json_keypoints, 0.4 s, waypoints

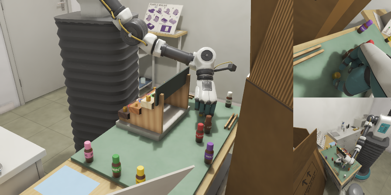R 552 -298 40, 0 0 -100, 24 -97 0, 12, tips 15 28 125, 15 66 125, 6 44 74, -10 40 66, -21 39 59. Base. Camera 577 -1140 513, -27 86 -43, 95 30 0
{"arm": {"points": [552.3, -297.5, 159.6, 548.0, -282.3, 39.6, 555.5, -312.9, 39.6], "thumb": [15.0, 28.1, 124.5], "index": [15.4, 65.7, 125.2], "middle": [6.3, 43.6, 74.3], "ring": [-9.9, 40.1, 65.8], "little": [-21.3, 38.5, 59.1]}, "base": [0.0, 0.0, 0.000]}

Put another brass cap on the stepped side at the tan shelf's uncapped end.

{"arm": {"points": [552.5, -297.6, 149.8, 549.7, -287.2, 29.8, 554.7, -308.0, 29.8], "thumb": [15.1, 36.8, 124.7], "index": [15.5, 59.1, 125.3], "middle": [6.3, 43.7, 74.5], "ring": [-10.0, 40.2, 65.9], "little": [-21.1, 38.5, 59.1]}}
